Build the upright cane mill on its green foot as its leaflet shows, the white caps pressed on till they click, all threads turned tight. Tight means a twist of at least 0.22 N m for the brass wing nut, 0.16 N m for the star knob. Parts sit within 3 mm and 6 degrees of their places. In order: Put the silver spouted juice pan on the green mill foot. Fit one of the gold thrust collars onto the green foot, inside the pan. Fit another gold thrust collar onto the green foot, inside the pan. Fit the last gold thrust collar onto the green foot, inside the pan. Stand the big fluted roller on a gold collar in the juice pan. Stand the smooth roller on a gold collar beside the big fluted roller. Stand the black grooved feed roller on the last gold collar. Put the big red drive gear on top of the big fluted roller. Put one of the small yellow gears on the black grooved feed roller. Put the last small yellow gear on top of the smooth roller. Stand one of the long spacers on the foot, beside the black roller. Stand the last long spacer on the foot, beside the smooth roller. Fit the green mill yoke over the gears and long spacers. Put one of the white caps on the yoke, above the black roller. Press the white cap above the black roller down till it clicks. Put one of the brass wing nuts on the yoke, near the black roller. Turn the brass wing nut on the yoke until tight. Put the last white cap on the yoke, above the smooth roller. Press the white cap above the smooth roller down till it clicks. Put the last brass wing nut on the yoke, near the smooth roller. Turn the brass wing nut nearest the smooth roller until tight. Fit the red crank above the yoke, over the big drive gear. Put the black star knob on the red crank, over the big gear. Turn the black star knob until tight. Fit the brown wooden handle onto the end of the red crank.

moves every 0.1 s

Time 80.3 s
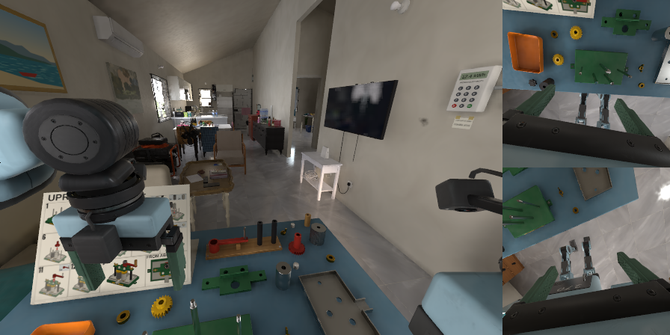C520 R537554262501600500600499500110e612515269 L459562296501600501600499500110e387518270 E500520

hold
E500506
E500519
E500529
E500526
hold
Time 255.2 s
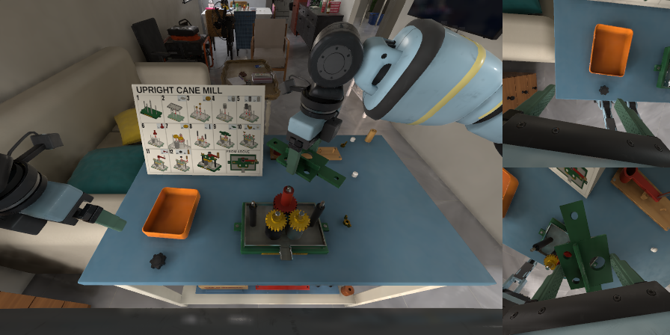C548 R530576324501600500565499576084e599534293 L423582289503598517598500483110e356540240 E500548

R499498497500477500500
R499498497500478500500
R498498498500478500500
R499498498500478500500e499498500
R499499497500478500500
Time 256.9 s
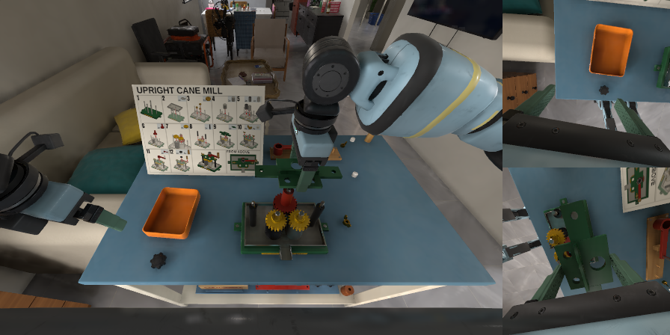C548 R526579316501600500500500600084e599537294 L423583289503598517598500483110e356540240 E500548

R496498491
R493499484501500499500
R491499478501500498500e495494502
R491500478e494494502
R493501482500500499500
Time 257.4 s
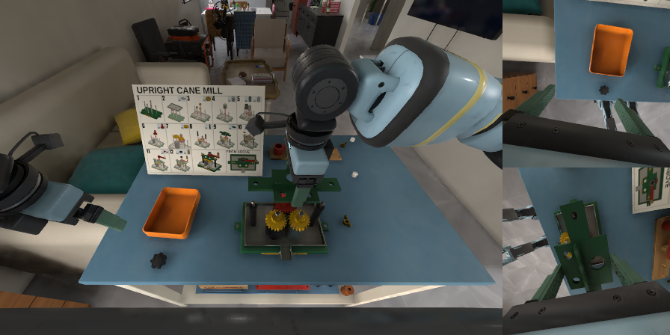C548 R522579307502600501500499600084e597535295 L423583290503598517598500483110e356540240 E500548

R496502489
R498502495
hold
R500499499
hold
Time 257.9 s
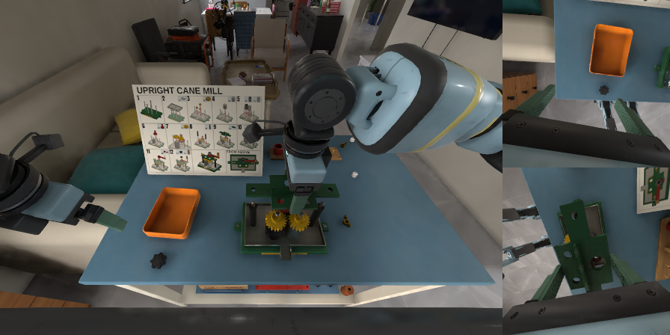C548 R521581305503600501500499600084e596536295 L423583290503598517598500483110e356540240 E500548

hold
hold
R500500500500500499500
R500503500
R500504500
R500504500
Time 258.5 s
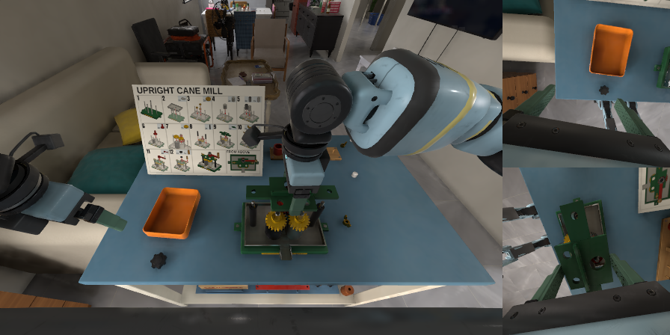C548 R522583305504600501500499600084e596536295 L423583290503598517598500483110e356540240 E500548

R500504500
R500504500
R500503500
R500503499
R499504499
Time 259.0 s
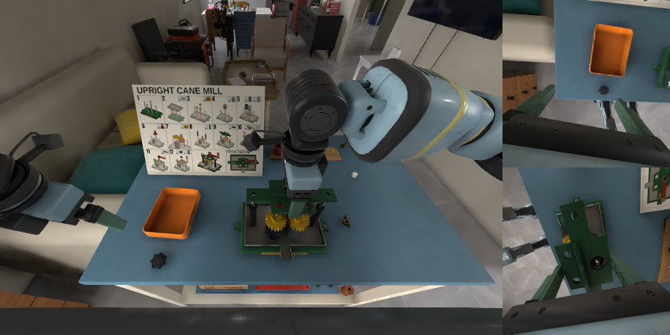C548 R522585305504600501500499600084e596538295 L423583290503598517598500483110e356540240 E500548

R499504500
R500504500
R500504500
R500504500
R500504500
